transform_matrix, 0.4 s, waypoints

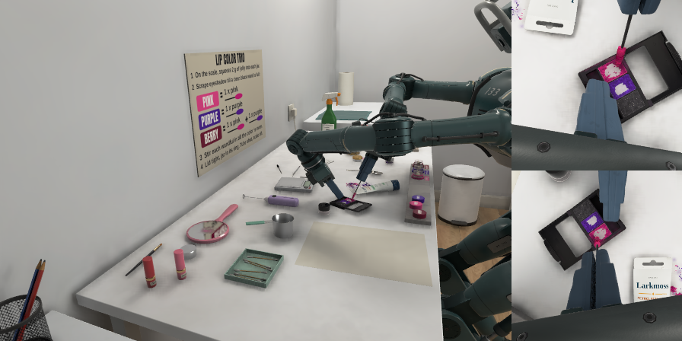R 431 135 80, 34 29 -89, 64 -77 -1, 2. L 495 155 24, -52 -23 -82, -40 92 0, 0. Base. Camera 296 1169 458, 40 -86 -32, -91 -41 -5
right matrix: 0.688 0.640 0.341 0.431 0.569 -0.768 0.295 0.135 0.451 -0.009 -0.892 0.080; gripper: 0.002
left matrix: -0.752 -0.401 -0.523 0.495 -0.328 0.916 -0.231 0.155 0.572 -0.002 -0.820 0.024; gripper: 0.000
base: 0.000 0.000 0.000

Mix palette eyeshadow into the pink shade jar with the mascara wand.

right matrix: 0.688 0.641 0.341 0.448 0.570 -0.767 0.293 0.133 0.449 -0.007 -0.893 0.079; gripper: 0.000
left matrix: -0.753 -0.401 -0.521 0.495 -0.329 0.916 -0.229 0.155 0.569 -0.001 -0.822 0.016
base: -0.001 0.000 0.000
